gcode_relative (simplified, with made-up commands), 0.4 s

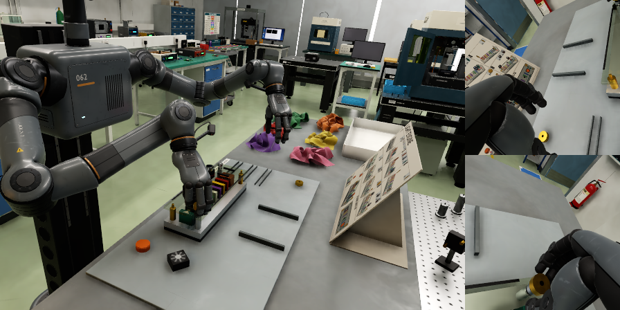R 538 -106 109, -1 3 -100, 79 -61 -2, 35, tips 17 21 124, 26 72 125, 6 72 125, -13 40 66. L 575 322 176, 0 1 -100, -73 68 0, 74, tips 17 -4 124, 28 -94 125, 6 -95 125, -13 -40 66. Base. Camera 888 -692 545, -38 83 -40, 89 44 7

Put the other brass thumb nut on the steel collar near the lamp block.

T1 G91 G1 X0.0 Y0.0 Z0.0 A0.0 B0.0 C0.0 S35.6
T2 G91 G1 X52.8 Y1.1 Z-58.2 A-0.1 B0.5 C-14.4 S46.6
T2 M100 (thumb) 0.1 -8.4 0.2
T2 M100 (index) -1.4 13.0 0.5
T2 M100 (middle) 0.0 15.4 -0.1
